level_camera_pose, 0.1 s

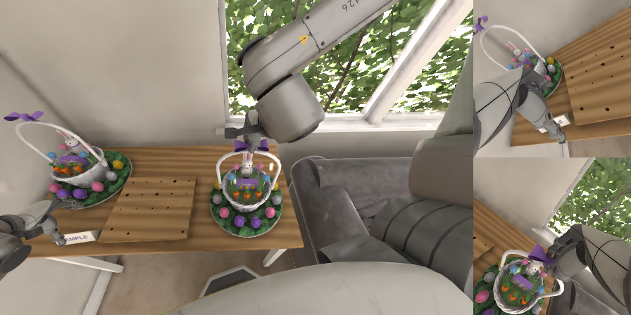R 43 324 331, -4 99 11, -10 -11 99, 12, tips 16 35 134, 26 64 136, 6 64 135, -11 47 60. L -542 536 185, 0 100 0, 30 0 -96, 104, tips 9 10 133, 25 -112 135, 6 -113 135, -11 -113 131. Base. Head -17 49. Camera 720, 0 75 66, 100 0 0
R511581333496599511490489599012t500500500i500500500m500500500r500500500 L365634296500600500530500404104t500500500i500500500m500500500r500500500 B500500500 E500500

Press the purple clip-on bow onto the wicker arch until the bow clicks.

R511581333496599510491490599000t499520493i498491497m500490496r500499500 E501500
